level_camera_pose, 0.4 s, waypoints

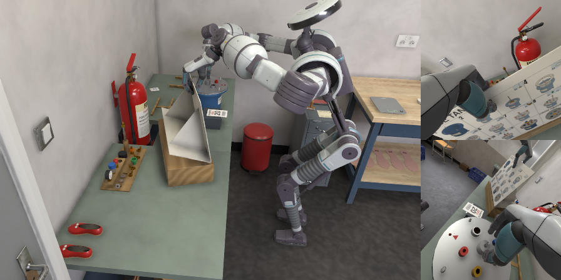R 7 788 1879, -3 100 -3, -18 -3 -98, 45, tips 21 25 153, 30 90 154, 6 91 155. L -59 641 1352, -4 100 -1, 98 4 22, 0, tips 22 -45 153, 31 -62 155, 5 -64 154. Base. Camera 1006, 2 56 83, 100 -3 0
R502697720497600497482497402045t500500500i500500500m500500500 L485660588496600499598504522000t500500500i500500500m500500500 B500500500

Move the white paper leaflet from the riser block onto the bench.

Ri500501500 L486648584495600498597505522000t502481493i499513495m501506497
